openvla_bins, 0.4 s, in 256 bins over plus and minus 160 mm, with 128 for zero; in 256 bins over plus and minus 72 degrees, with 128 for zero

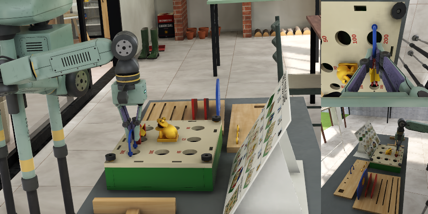R -74 74 1456, 8 95 29, -98 2 19, 5. Base. Camera 611, -7 -95 -29

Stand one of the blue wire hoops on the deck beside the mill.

128 132 129 128 128 128 0 128 128 128
